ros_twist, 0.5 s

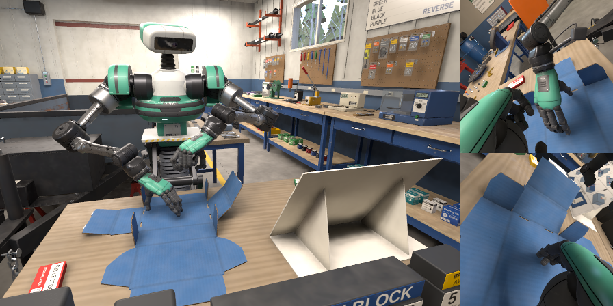R 461 -46 822, 0 1 -100, 32 95 1, 95, tips 18 -8 123, 21 106 124, 5 98 127, -12 107 121, -28 103 103. L 476 45 956, 1 -9 -100, -30 95 -9, 27, tips 16 -18 108, 16 -76 109, 6 -44 74, -10 -40 66, -21 -39 60. Base. Camera 1260 -1 1252, -93 22 -29, 23 97 0

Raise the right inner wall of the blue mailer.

right_twist: {linear: {x: 0.021, y: -0.169, z: 0.066}, angular: {x: 0.15, y: -0.06, z: 0.00}}
right_gripper: {position: 0.096}
right_thumb: {thumb_x: -0.007, thumb_y: -0.011, thumb_z: 0.000}
right_index: {index_x: 0.000, index_y: 0.000, index_z: 0.000}
right_middle: {middle_x: -0.002, middle_y: 0.021, middle_z: -0.004}
right_ring: {ring_x: 0.000, ring_y: 0.000, ring_z: 0.000}
right_little: {little_x: 0.000, little_y: 0.000, little_z: 0.000}
left_twist: {linear: {x: -0.013, y: -0.024, z: -0.188}, angular: {x: 0.11, y: 0.04, z: 0.01}}
left_gripper: {position: 0.046}
left_thumb: {thumb_x: 0.001, thumb_y: 0.014, thumb_z: 0.022}
left_index: {index_x: -0.001, index_y: -0.015, index_z: 0.020}
left_middle: {middle_x: 0.000, middle_y: 0.000, middle_z: 0.000}
left_ring: {ring_x: 0.000, ring_y: 0.000, ring_z: 0.000}
left_little: {little_x: 0.000, little_y: 0.000, little_z: 0.000}
cmd_vel: {linear: {x: 0.000, y: 0.000}, angular: {z: 0.000}}
